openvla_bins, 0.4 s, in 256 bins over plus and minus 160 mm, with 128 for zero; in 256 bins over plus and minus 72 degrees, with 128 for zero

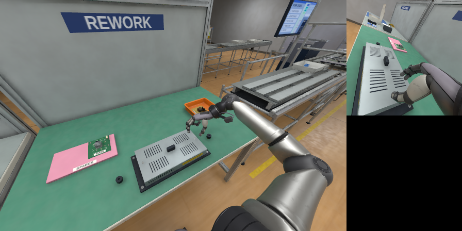R 101 78 544, -24 91 34, -94 -30 14, 42, tips 12 12 104, 20 66 106, 5 67 105, -9 33 55. Base. Camera 1306, 0 -77 -63

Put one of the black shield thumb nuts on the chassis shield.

186 121 162 156 87 86 133 128 128 128 128 128 128 128 128 128 128 128 128 128 128 128
